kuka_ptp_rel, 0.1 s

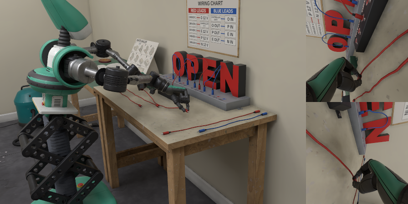R joints 94 77 -97 118 23 -76 45, 536 -421 43, 6 -64 -76, 100 -1 8, 0, tips 14 37 124, 16 58 126, 7 44 63, -10 42 56, -22 41 51. L joints 104 11 -108 97 47 -110 78, 522 62 43, 1 65 -76, -99 -9 -9, 0, tips 14 -36 124, 16 -57 126, 6 -45 63, -10 -42 56, -22 -41 51. Torso joints 177. Base. Camera -256 -1699 578, 41 86 -31, 89 -45 -6

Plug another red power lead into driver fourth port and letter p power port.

R: PTP_REL {A1 1.26, A2 0.76, A3 1.57, A4 0.84, A5 3.23, A6 -0.23, A7 0.77}
R: GRIP(0.1)
R: SET_middle({middle_x 0.0, middle_y 0.2, middle_z 1.5})
R: SET_ring({ring_x -0.1, ring_y -0.5, ring_z 1.6})
L: PTP_REL {A1 2.79, A2 0.68, A3 -0.20, A4 1.09, A5 2.65, A6 0.89, A7 3.80}
L: GRIP(0.0)
L: SET_thumb({thumb_x -1.0, thumb_y 1.0, thumb_z 0.0})
L: SET_index({index_x -1.0, index_y -2.0, index_z 1.0})
